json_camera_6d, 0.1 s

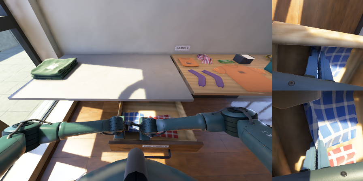R 26 242 638, -18 41 89, 1 -91 42, 4. L -81 239 642, 3 43 90, 0 -90 43, 4. Base. Head 0 41. Camera 1341, 0 -75 -66
{"right": {"position": [0.026, 0.242, 0.638], "rotation": [-0.984, -0.086, -0.156, 0.012, -0.906, 0.423], "gripper": 0.004}, "left": {"position": [-0.081, 0.239, 0.642], "rotation": [-1.000, 0.015, 0.027, -0.002, -0.903, 0.429], "gripper": 0.004}, "base": [0.000, 0.000, 0.000], "head": [-0.001, 0.722]}

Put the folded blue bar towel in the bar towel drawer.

{"right": {"position": [0.027, 0.246, 0.634], "rotation": [-0.985, -0.090, -0.145, 0.009, -0.875, 0.485], "gripper": 0.001}, "left": {"position": [-0.082, 0.243, 0.639], "rotation": [-1.000, 0.010, 0.020, 0.001, -0.871, 0.491], "gripper": 0.000}, "base": [0.000, 0.000, 0.000], "head": [-0.001, 0.723]}
